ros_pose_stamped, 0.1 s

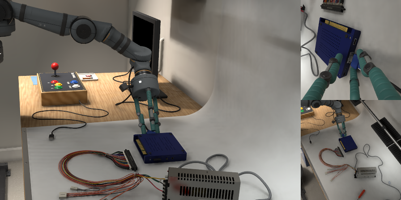R 694 20 29, 16 -68 -72, -92 16 -36, 39. Base. Camera 653 -1263 563, 2 95 -31, 100 -1 4
pose: {position: {x: 0.6943, y: 0.0198, z: 0.0291}, orientation: {x: 0.549, y: -0.747, z: 0.346, w: 0.146}}
gripper: {position: 0.0393}
base: {forward: 0.0000, left: 0.0000, turn_left: 0.000}

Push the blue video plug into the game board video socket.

pose: {position: {x: 0.6959, y: 0.0139, z: 0.0291}, orientation: {x: 0.548, y: -0.747, z: 0.346, w: 0.145}}
gripper: {position: 0.0356}
